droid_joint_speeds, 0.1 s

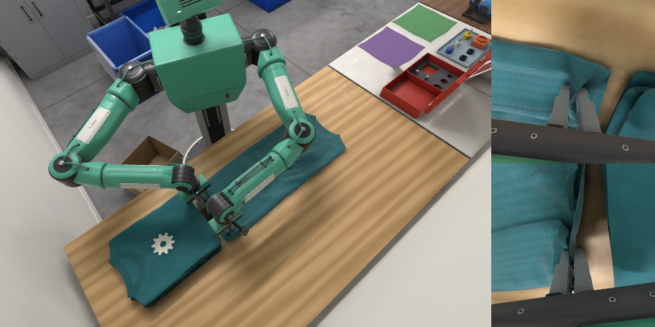R joints 84 45 -96 117 -93 77 50, 482 -144 849, -6 13 -99, 38 -91 -14, 4. L joints 77 3 -85 70 77 -90 -92, 631 -76 837, -1 1 -100, 37 -93 -1, 11. Torso joints 580. Base. Camera 1010 -50 1900, -51 9 -86, 29 95 -7

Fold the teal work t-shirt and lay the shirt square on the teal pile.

[0.00, 0.00, 0.00, 0.00, 0.00, 0.00, 0.00, 0.97, 0.00, 0.02, -0.01, 0.03, 0.00, -0.03, 0.01, 0.93, 0.000, 0.000, 0.000, 0.00]
